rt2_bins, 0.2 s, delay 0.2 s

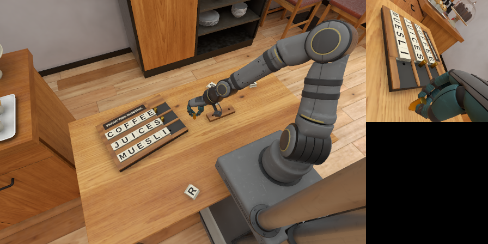R 410 152 80, 0 0 -100, 67 74 -1, 6, tips 13 31 104, 21 51 105, 5 47 105. Base. Camera -30 415 794, 50 -23 -84, -42 -91 0

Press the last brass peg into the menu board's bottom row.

0 129 157 127 128 128 128 255 128 128 128 128 128 128 128 128 128 128 128 128
